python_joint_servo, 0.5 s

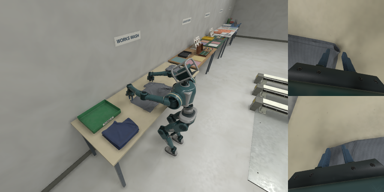R joints 88 21 -103 43 -112 79 -87, 672 -327 47, 21 -46 -86, -91 -42 0, 36. L joints 89 18 -99 38 -84 84 -72, 637 226 49, -1 0 -100, 100 -3 -1, 39. Torso joints 321. Base. Camera -269 1129 1110, 47 -62 -62, -81 -59 -2
right.servo_j([1.534, 0.368, -1.801, 0.755, -1.952, 1.376, -1.524])
right.gripper.move(0.036)
left.servo_j([1.552, 0.315, -1.720, 0.661, -1.459, 1.469, -1.264])
left.gripper.move(0.039)
torso.move(0.321)
base.move(0.000, 0.000, 0.000)

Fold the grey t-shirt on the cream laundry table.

right.servo_j([1.492, 0.340, -1.807, 0.682, -1.958, 1.334, -1.547])
left.servo_j([1.501, 0.285, -1.723, 0.594, -1.467, 1.426, -1.300])
